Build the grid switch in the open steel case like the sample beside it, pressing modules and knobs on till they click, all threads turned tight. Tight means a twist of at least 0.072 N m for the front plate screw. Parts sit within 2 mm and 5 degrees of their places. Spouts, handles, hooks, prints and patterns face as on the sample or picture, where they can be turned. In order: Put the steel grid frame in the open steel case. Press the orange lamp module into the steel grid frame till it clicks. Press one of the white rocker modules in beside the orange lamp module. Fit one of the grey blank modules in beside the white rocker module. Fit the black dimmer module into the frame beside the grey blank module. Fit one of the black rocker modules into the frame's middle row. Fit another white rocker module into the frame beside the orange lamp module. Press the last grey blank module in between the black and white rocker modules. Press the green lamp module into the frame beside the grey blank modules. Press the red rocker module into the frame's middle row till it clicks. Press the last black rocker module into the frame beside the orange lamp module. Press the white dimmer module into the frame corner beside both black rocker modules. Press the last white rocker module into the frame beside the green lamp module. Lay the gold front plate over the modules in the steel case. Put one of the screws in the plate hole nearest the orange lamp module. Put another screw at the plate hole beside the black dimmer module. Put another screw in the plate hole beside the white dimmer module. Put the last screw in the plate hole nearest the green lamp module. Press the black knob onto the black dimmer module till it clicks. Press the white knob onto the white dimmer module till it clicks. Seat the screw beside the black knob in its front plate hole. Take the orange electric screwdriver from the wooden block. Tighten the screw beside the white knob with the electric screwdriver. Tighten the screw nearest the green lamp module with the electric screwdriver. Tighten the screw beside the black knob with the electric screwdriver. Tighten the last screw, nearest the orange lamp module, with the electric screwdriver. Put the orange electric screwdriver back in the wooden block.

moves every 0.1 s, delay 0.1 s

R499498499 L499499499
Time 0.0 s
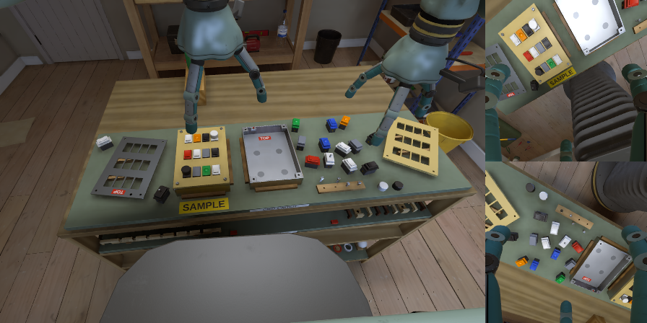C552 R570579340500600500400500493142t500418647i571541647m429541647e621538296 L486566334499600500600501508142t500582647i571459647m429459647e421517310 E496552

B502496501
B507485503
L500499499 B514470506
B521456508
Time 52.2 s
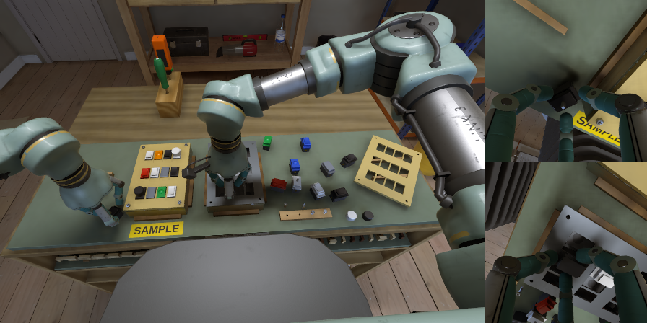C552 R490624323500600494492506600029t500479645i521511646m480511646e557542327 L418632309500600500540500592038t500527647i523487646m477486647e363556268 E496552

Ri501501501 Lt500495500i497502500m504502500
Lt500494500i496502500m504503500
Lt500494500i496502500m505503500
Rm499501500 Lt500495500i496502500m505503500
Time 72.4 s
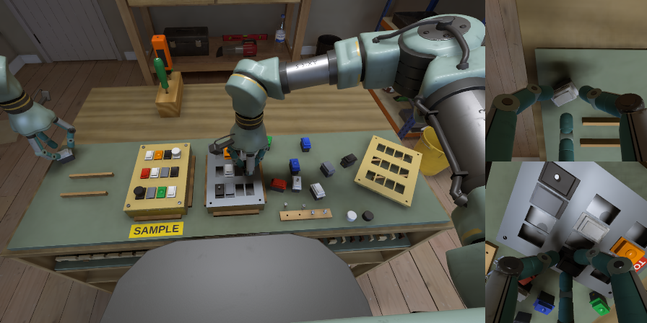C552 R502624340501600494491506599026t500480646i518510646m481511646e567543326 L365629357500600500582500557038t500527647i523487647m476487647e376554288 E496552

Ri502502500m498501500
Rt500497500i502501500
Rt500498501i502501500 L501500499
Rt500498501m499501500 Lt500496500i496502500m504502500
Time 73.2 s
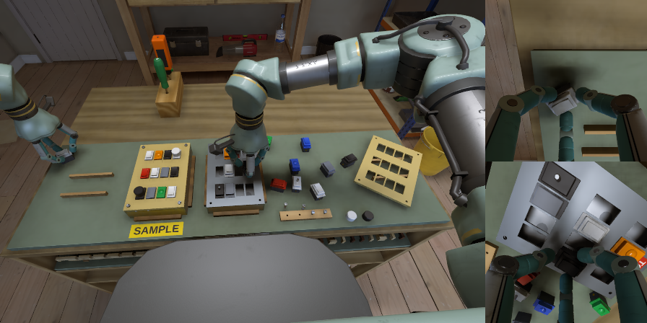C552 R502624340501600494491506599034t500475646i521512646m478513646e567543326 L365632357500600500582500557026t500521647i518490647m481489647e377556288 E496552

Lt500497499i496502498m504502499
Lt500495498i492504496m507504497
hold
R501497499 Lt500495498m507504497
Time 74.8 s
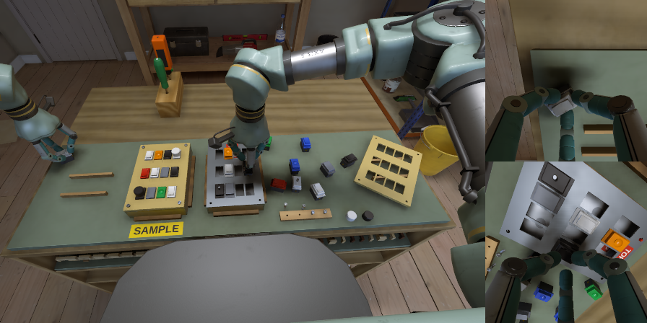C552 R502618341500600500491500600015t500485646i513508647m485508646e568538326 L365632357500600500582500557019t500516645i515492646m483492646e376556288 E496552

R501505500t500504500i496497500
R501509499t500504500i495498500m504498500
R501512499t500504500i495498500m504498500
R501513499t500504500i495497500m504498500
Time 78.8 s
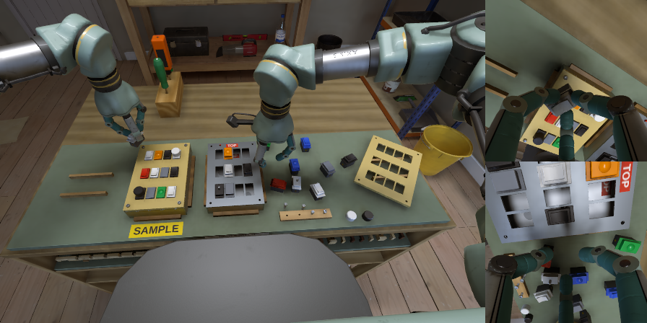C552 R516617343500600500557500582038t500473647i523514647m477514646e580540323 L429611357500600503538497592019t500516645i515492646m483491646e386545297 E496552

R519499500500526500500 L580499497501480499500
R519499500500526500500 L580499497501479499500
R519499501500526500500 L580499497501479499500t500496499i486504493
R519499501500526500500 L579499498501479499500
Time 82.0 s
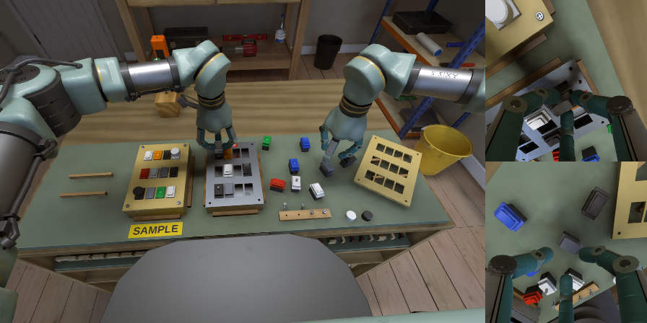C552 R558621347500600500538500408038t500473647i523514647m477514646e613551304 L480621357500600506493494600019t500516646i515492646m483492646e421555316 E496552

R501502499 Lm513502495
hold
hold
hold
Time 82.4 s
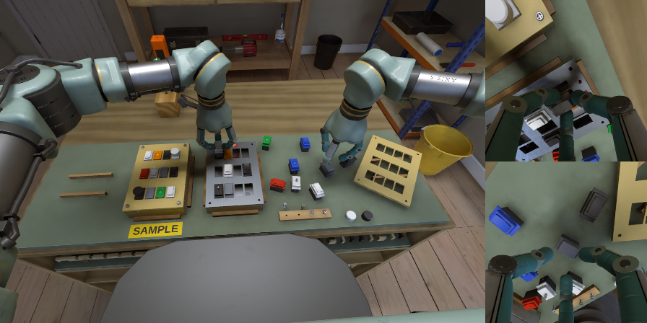C552 R559622347500600500537500407038t500473647i523514647m477514646e614552304 L480621357500600506493494600019t500516646i515491646m483491646e421555316 E496552

hold
R498498499
R497498499 L498499498
hold
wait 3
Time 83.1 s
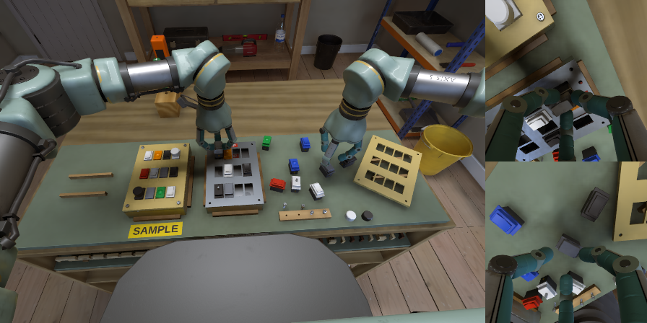C552 R558622347500600500538500407038t500473647i523514647m477514646e613552304 L480621356500600506493494600019t500516646i515491646m483491646e420555316 E496552

L498499499
L498499498
L498500498499500500500
hold
L499502498
L499504499
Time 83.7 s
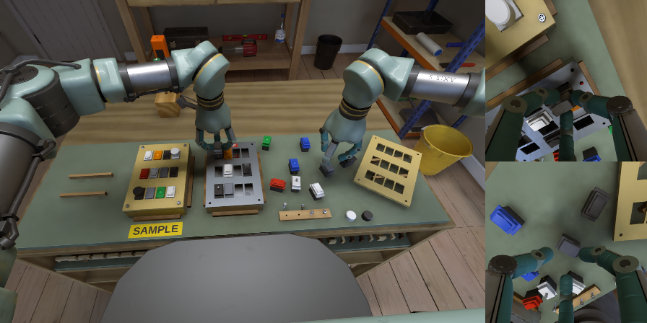C552 R558622347500600500538500407038t500473647i523514647m477514646e613552304 L480621356500600505493495600019t500516646i515491646m483491646e420555316 E496552

L499507499
L499508499
hold
hold
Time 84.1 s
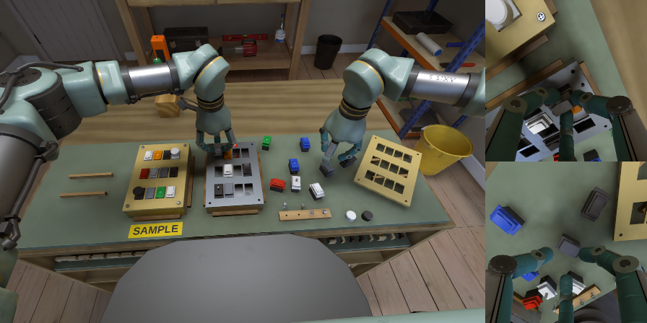C552 R558622347500600500538500407038t500473647i523514647m477514646e613552304 L480623356500600505493495600019t500516646i515491646m483491646e420557316 E496552

hold
hold
R501506498 Lt500498499i493502497m506501498
R502514498 L499498499t500499500i499500500m501500500
R502521498 Lt500502500i501499500m499499500
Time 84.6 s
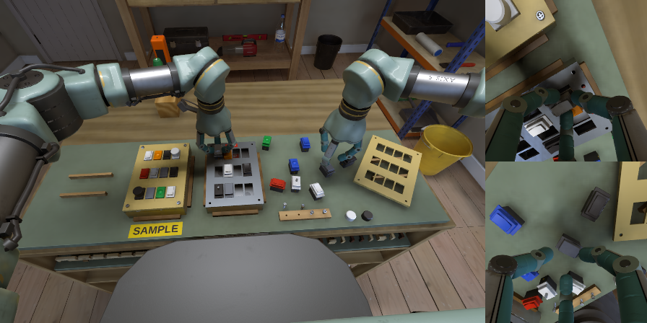C552 R558623347500600500538500407038t500473647i523514647m477514646e614553304 L480624356500600505493495600020t500516646i516491646m483491646e420557316 E496552

R501523499 Lt500503500i502499500m498499500
R500521499 Lt500504500i503498500m497498500
R500517499 Lt500506500i504497500m496497500
R499511498 Lm497498500
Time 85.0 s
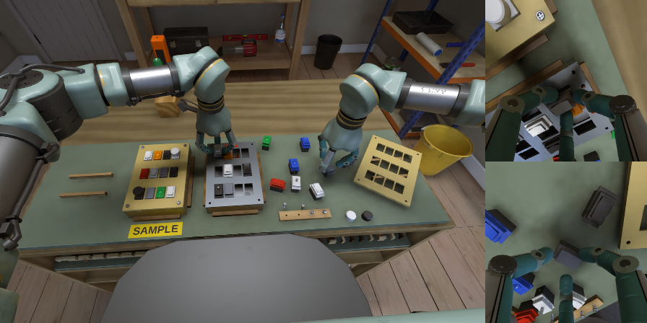C552 R559630347500600499538500407038t500473647i523514647m477514646e613556304 L480624356500600505493495600028t500521646i519489646m479489646e420557316 E496552

Lt500504501m499499500
R499501499
Rt500505500i496498500m503498500
Rt500506500i496497500m504498500
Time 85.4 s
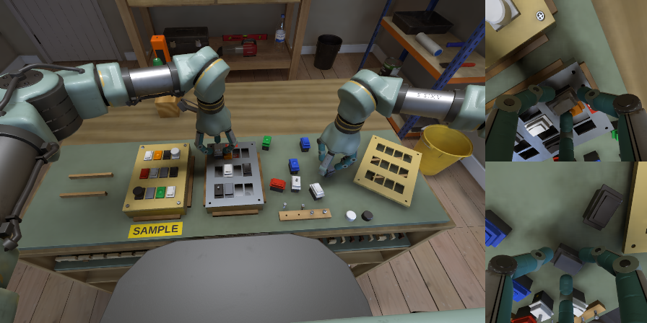C552 R559632347500600500538500407038t500473647i523514647m477514646e613557304 L480624356500600505493495600033t500524647i521488646m478488646e420557316 E496552

Rt500506500i496497500m504498500
Rt500505500i495497500m504498500
Rm504498500
Rt500502499i498499499m501499499
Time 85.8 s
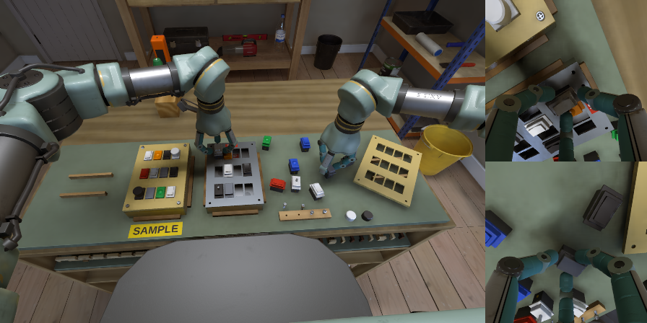C552 R559632347500600500538500407024t500481647i517510647m482511647e613557304 L480624356500600505493495600033t500525647i521488646m478488646e420557316 E496552

Rt500505498i494497497m505497498
Rt500508497i490494495m509495496
Rt500508497i489494495m511494495 L499498499
Rt500506497 L499493498
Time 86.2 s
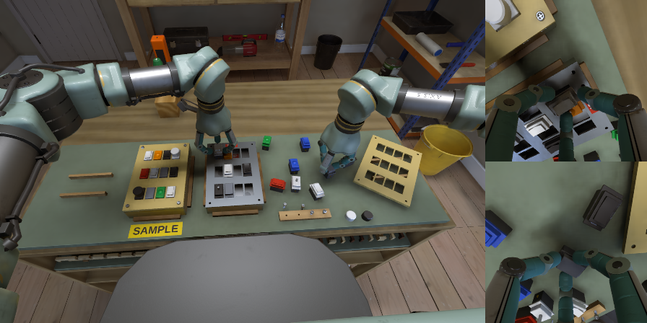C552 R559632347500600500538500407019t500485646i516508646m483509646e613557304 L480624356500600505493495600033t500525647i521488646m478488646e420557316 E496552

L499488498
L499484498
L499483499t500495500i497502500m503502500
L499487499497500500500i496502500m504502500
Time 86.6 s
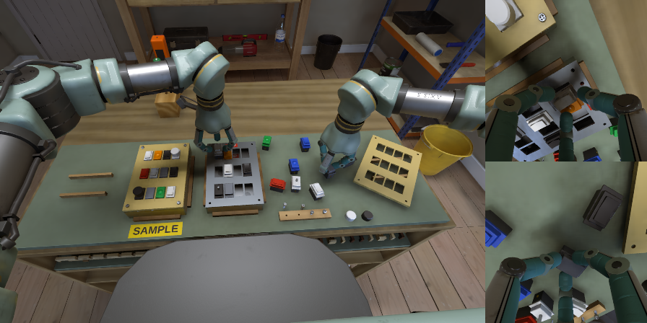C552 R559632347500600500538500407019t500485645i516508646m483509646e613557304 L480620356500600505493495600032t500524647i521488646m479488646e420555316 E496552

L500491498495500500500t500494500i496502500m504502500
L500495497495500500500t500495500i496502500m504502500
L500497496t500495500i496503500m504502500
L500498495t500495500i496503500m504502500
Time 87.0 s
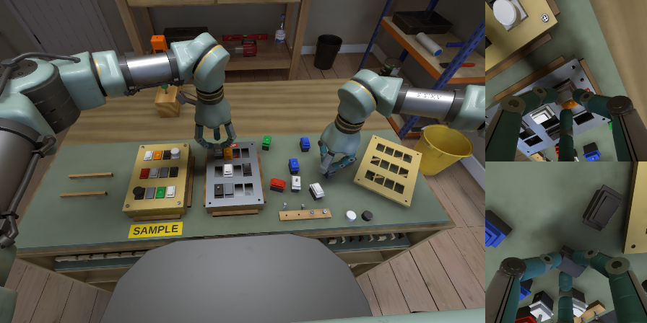C552 R559632347500600500538500407019t500485645i516508646m483509646e613557304 L480618356500600501493499600020t500516647i516491647m484491647e421553316 E496552

L500499495t500495500i496503500m504502500
Lt500495500i496502500m504502500
L499501497t500495500i496502500m504502500
L499505498t500495500i495502500m504503500
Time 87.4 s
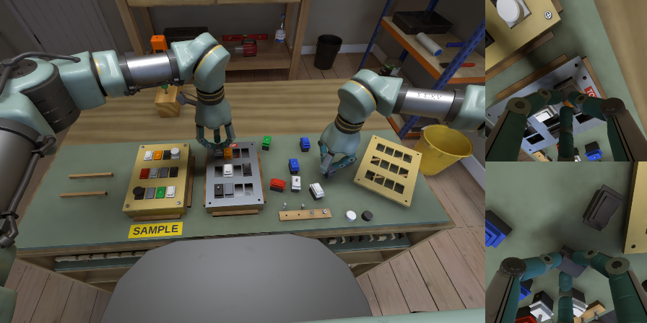C552 R559632347500600500538500407019t500485645i516508646m483509646e613557304 L480618355500600500493500600008t500510647i511494647m488493647e421553316 E496552

L499509499t500494500i495503500m504503500
L499512499i495503500m505503500
L499513499i495503500m505502500
L499515499m505503499
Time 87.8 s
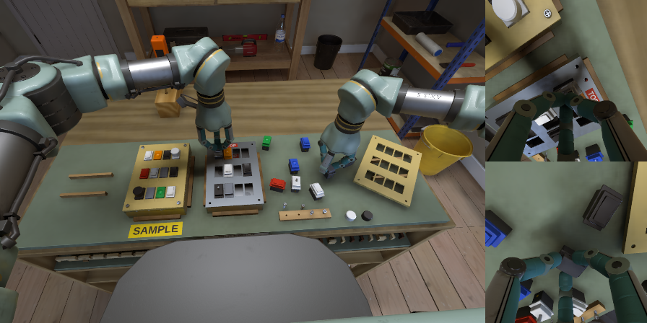C552 R559632347500600500538500407019t500485645i516508646m483509646e613557305 L480621355500600500493500600000t500506648i507495648m492495648e421555316 E496552

L499515499t500495497i495504497m505503497
Ri489496495m510496495 L500517499t500492496i491506495m509505495
L500520499t500489494i487509492m513507492
L500517499
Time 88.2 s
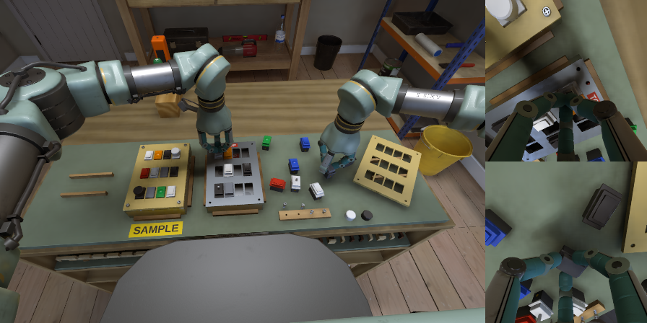C552 R559632347500600500538500407019t500485645i516508646m483509646e613557305 L480624355500600501493499600000t500505647i506495647m493496647e421556317 E496552

Li488508492
L499514498499500500500
hold
hold
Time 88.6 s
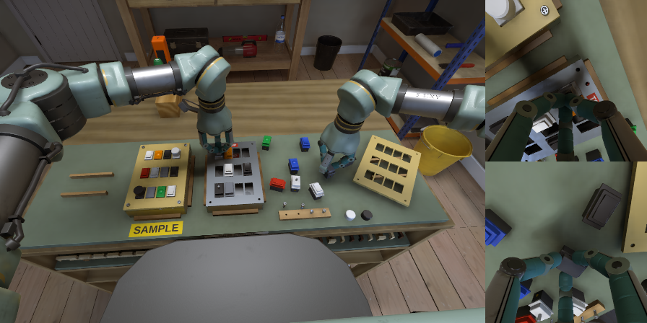C552 R559632348500600500538500407019t500485645i516508646m483509645e613558306 L480624356500600501493499600000t500505647i506495646m494495647e422557317 E496552

L499514498
hold
R499499501
hold
Lm511508493
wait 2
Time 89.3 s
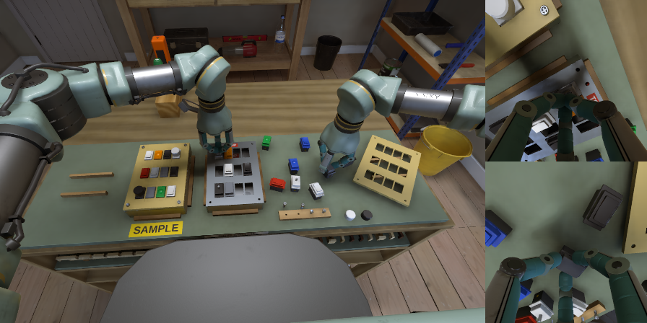C552 R559632348500600500538500407019t500485645i516508646m483509645e613558306 L480624356500600501493499600000t500504646i506495646m494495646e422557317 E496552

R500486500i489497495m510497496 L499506498
R499471500 L499498498i489508493
R497455500 L499491498t500498498i495504496m504504496
R491447499501501500500 L497483497t500512500i508497499m492497499
R473454496501504500500 L492474495t500521500i516492500m484492500
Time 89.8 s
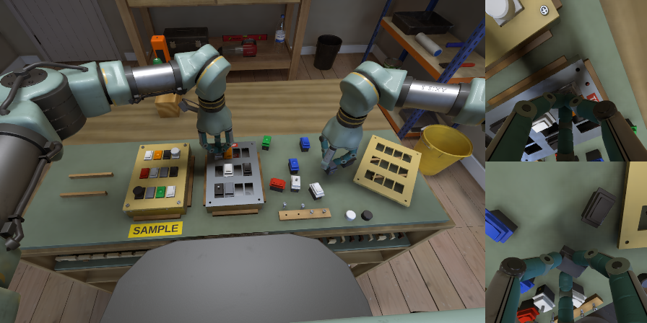C552 R559624347500600500537500407019t500485645i515509646m483509646e613552304 L480623355499600500493500600000t500506647i506495646m493495646e421556316 E496552

R454466493501507500500 L484468491t500519500i516492501m485491501
R436481492501509500500 L467472485
R427491493502510500500 L450480480
R423497494502510500500 L437487476
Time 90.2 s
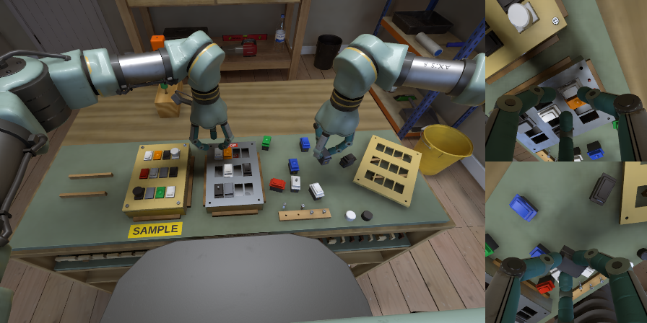C552 R546614346499600501531501405019t500485645i515509646m483509646e604549312 L475615353500600500493500600035t500526646i522487646m478487646e413550314 E496552

R422499493502510500500 L431491473i501499500
R422499493502510500500 L429492471
R422499492502510501500 L429492471
R423499493502510501500 L429492471
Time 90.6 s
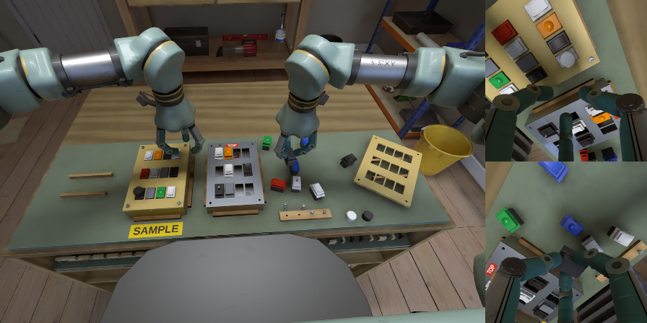C552 R523614344500600503521503402019t500485645i515509646m483509646e587550321 L455612345500600501493499600037t500527646i523487647m477487647e394548304 E496552

R426500493502510501500 L429493471
R437504494502509501500t500504498m511497495 L429493471
R451509495502507501500 L430493471
R469516496 L432493472
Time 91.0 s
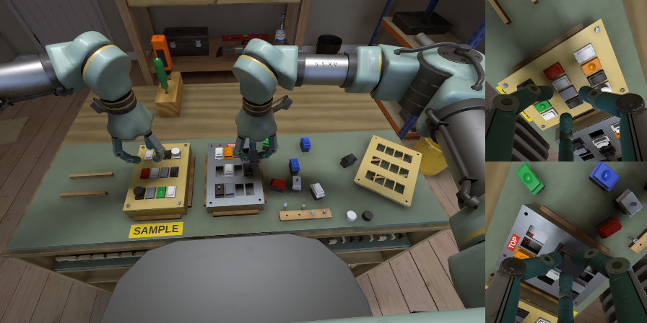C552 R501615343500600505511505401019t500485645i515509646m483509646e569553326 L434610336500600500493500600037t500527646i523486647m477486647e377546289 E496552

R484520497 L437493473
R494517498 L447493478
R499510499 L460494483
L475496489
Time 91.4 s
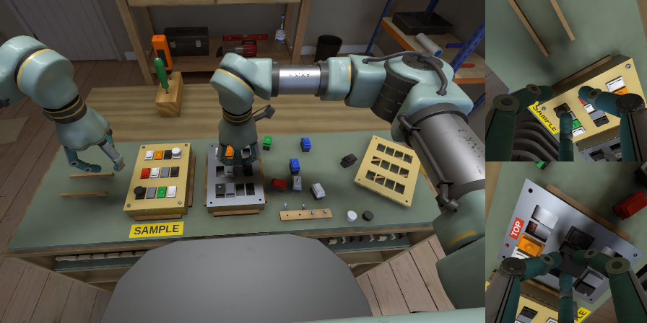C552 R495620342499600506508506401019t500485645i515509646m483509646e565557327 L415609329500600500493500600037t500527646i523486647m477486647e367546275 E496552

hold
hold
hold
R501499499500501500500
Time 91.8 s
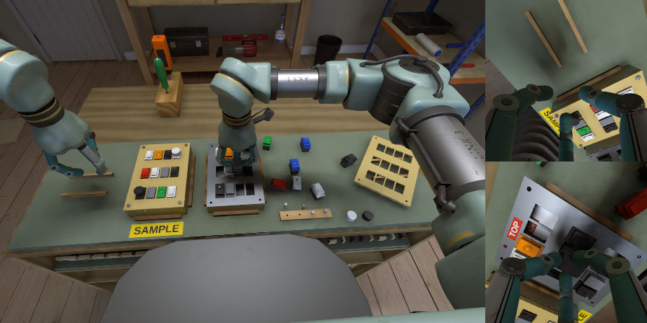C552 R495621342499600506508506401019t500485645i515509646m483509646e565557327 L410608327500600500493500600037t500527646i523486647m477486647e365545272 E496552

hold
hold
Rt500503499i488496494
hold
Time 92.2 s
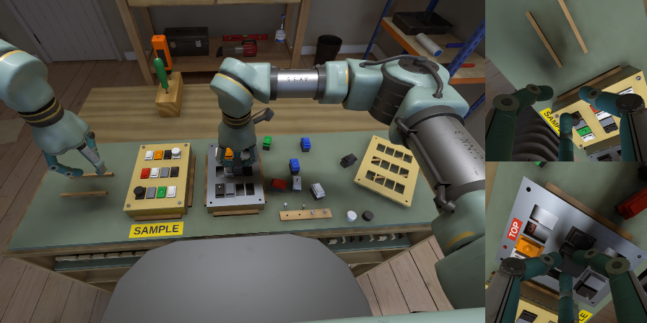C552 R495621342499600506507506400019t500485645i515509646m483509646e565557327 L410608327500600500493500600037t500527646i523486647m477486647e365545272 E496552

R502499498 L502499499
R503498498 L503498499
hold
L503498499
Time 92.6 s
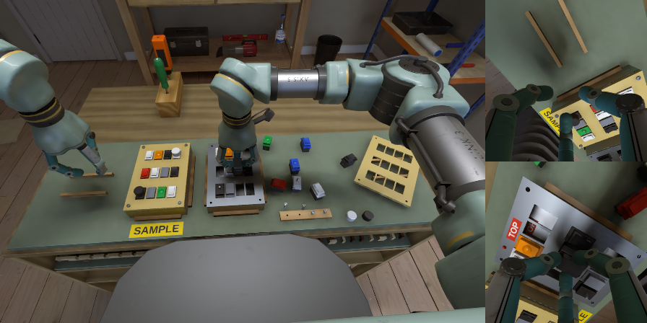C552 R495621342499600506507506400019t500485645i515509646m483509646e565557327 L410608327500600500493500600037t500527646i523486647m477486647e366545272 E496552

hold
R501499499
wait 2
R502499500
R502499501500499500500
R502500501
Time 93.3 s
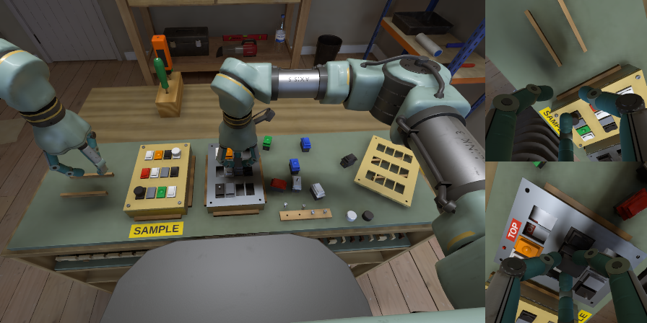C552 R495621342499600506508506400019t500485645i515509646m483509646e565557327 L410608327500600500493500600037t500527646i523486647m477486647e366545273 E496552

hold
R501502499
R501504499
R501506499
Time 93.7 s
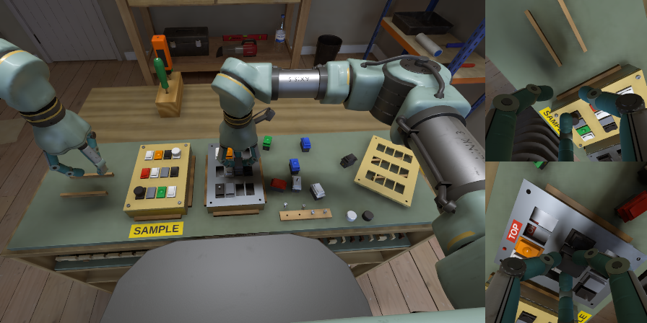C552 R496621342499600506508506401019t500485645i515509646m483509646e565557327 L410608327500600500493500600037t500527646i523486647m477486647e366545273 E496552

R501507499
R501506499
Rm512497495
hold
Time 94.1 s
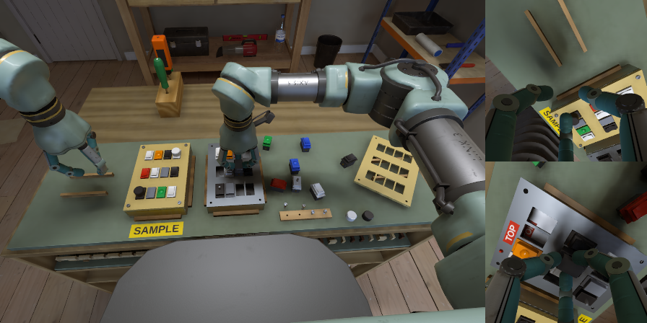C552 R496624342500600506508506401019t500485645i515509646m483509646e565559327 L410608327500600500493500600037t500527646i523486647m477486647e366545273 E496552

Rm511497495
Ri488497495
hold
Rt500503499i491498496m509498497
Rt500501500i497499499m503499499
Rt500499500i501500500m499500500
Rt500498500i502501500m498501500
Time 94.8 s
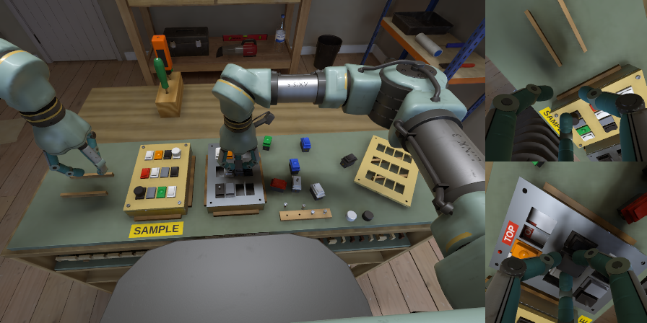C552 R496624342499600506508506401020t500484646i516509646m483509646e565559327 L410608327500600500493500600037t500527646i523486647m477486647e366545273 E496552

Rt500496500i502502500m497502500
Rt500496500i503503500m496503500
Ri504503500
Rm496503501
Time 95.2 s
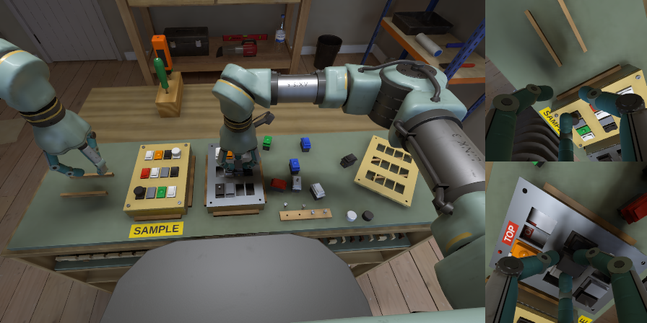C552 R496624342499600506508506401025t500481646i517509645m481510645e565559327 L410608327500600500493500600037t500527646i523486647m477486647e366545273 E496552

R501498499i504502501
R501494499
R501490499m497502501
R501486499t500499500m499501501
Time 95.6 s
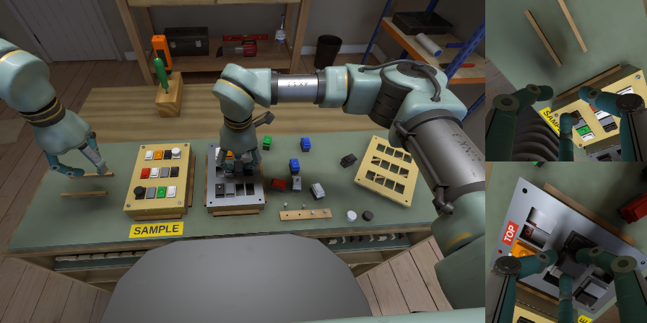C552 R496624342500600506508506401031t500479646i521512646m478512646e565558327 L410608327500600500493500600037t500527646i523486647m477486647e366545273 E496552

R501485499t500502501i498499501m502499501
R501488499497500499500t500503501i497499501m504498501
R501492498494500499500t500504500i496498500m504498500
R501495497t500505500i495497500m505497500
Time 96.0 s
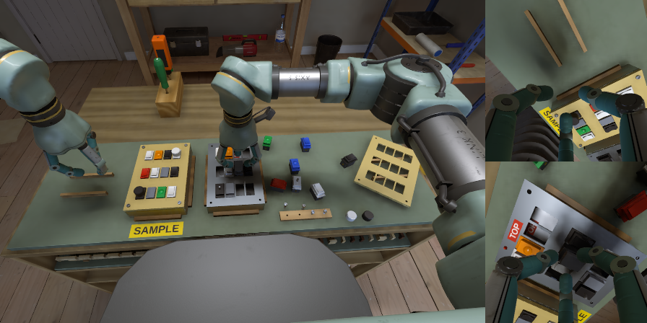C552 R496620342500600505508505400028t500481647i520511647m479512647e565556327 L410608327500600500493500600037t500527646i523486647m477486647e366545273 E496552

R501497496496500500500t500505500i495497500m505497500
R501498495t500504500i495497500m505497500
R501499495t500505500i495497500m505497500
R501500496t500505500i495497500m505497500
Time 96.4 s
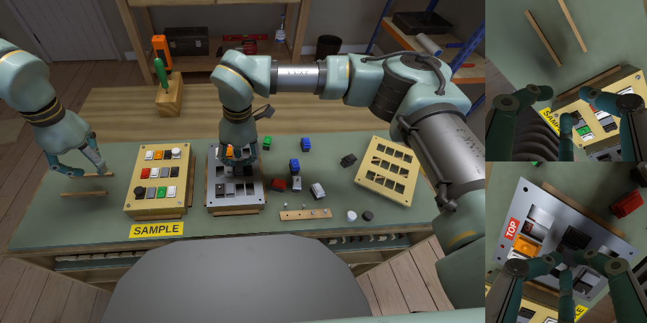C552 R496619341500600500508500400015t500487646i514508647m485508647e565556327 L410608327500600500493500600037t500527646i523486647m477486647e366545273 E496552

R501501497t500505500i495497499m505497499
R501505498t500505500i495497499m506497499
R501508498t500505500i495497500m505497500
R501512499i496498500m504498500
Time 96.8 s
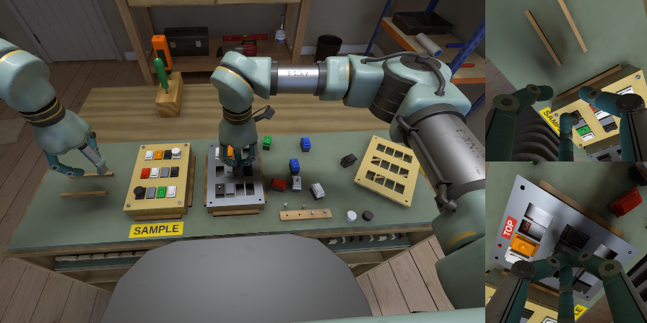C552 R496620341500600500508500400002t500493647i509505646m491505647e565557327 L410608327500600500493500600037t500527646i523486647m477486647e366545273 E496552

R501513499i495497500m505497500
R501515498t500504498i496497498m504497498
R501516498t500508496i491495495m509495495
R501517499t500511494i488493492m512493492
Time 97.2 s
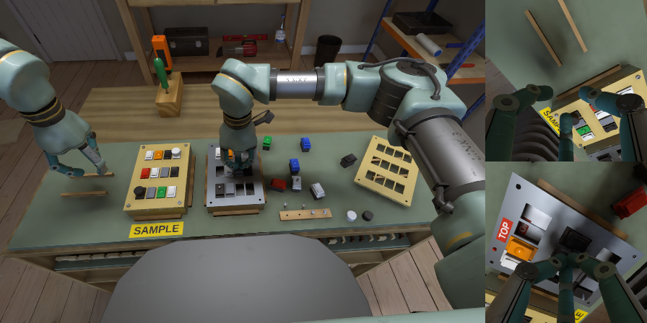C552 R496623341500600500508500400000t500494647i507504647m493504647e565559327 L410608327500600500493500600037t500527646i523486647m477486647e366545273 E496552

R502519499t500511494i488493492m512493492
R502516499
Rt500510495
Ri488492493
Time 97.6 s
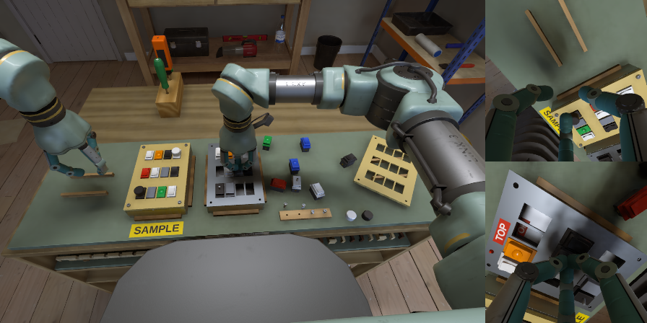C552 R495625342500600501508501400000t500495646i506505646m494505646e564560327 L410608327500600500493500600037t500527646i523486647m477486647e366546274 E496552

hold
hold
R502505498
R502498498i489492493m511492493
R502490498t500502498i495496496m505496496
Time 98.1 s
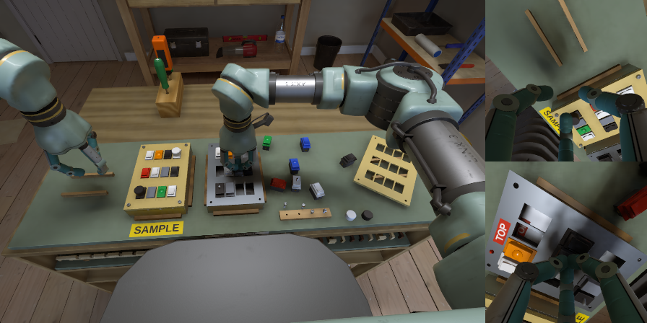C552 R496625342500600500508500400000t500495646i506505646m494505646e564560327 L410608327500600500493500600037t500527646i523486647m477486647e366546274 E496552

R502483499t500499499i498498498m502498498
R507477506500502500500t500487500i510505500m491505500
R512475514500505500500t500483500i514508500m486508500
R522481529500509500500i513507501m487507501e513492498
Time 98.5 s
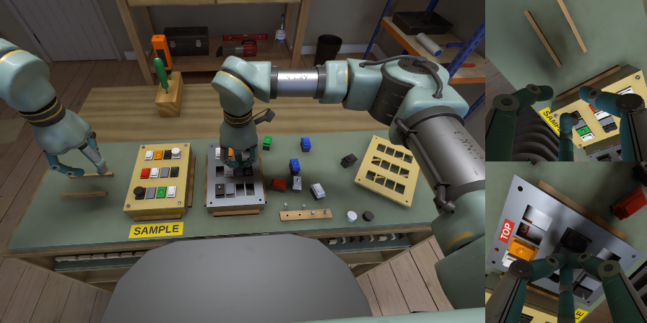C552 R497620342500600500507500400015t500484646i513508646m487508646e565556327 L411608327500600500493500600037t500527646i523486647m477487647e366545273 E496552

R531489542500513500500
R538495552500516500500
R541498557500517500500
R542499557501517500500
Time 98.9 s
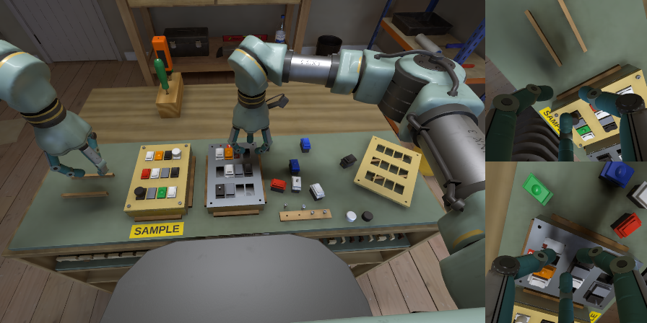C552 R505618354500600499495499400031t500476646i521512647m479512647e569555326 L410609327500600500493500600037t500527646i523486647m477486647e366546273 E496552

R540501553501516500500
R531508541501513500500
R522514528
R512514514
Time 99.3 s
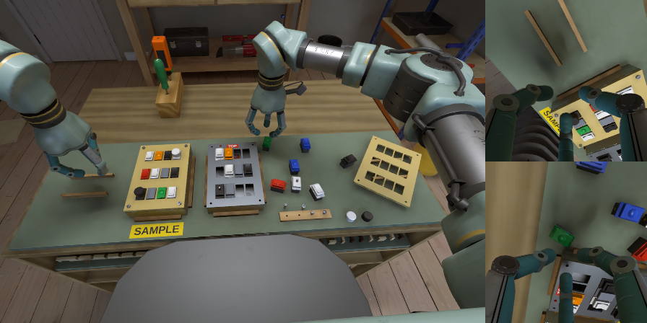C552 R516620371500600499478499403032t500476646i521512647m479512647e571556326 L410609327500600500493500600037t500527646i523486647m477487647e365546272 E496552

R506509506501502500500
hold
hold
hold
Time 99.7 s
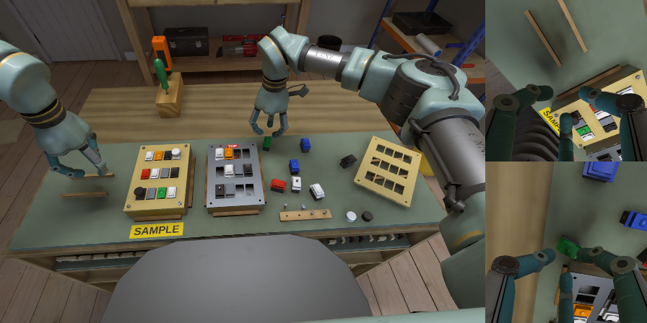C552 R518623373500600500476500403032t500476646i521512647m479512647e571557326 L410609327500600500493500600037t500527646i523486647m477486647e365546272 E496552

R501507498
R502515498
R502522498500501500500
R502522498
R501520498
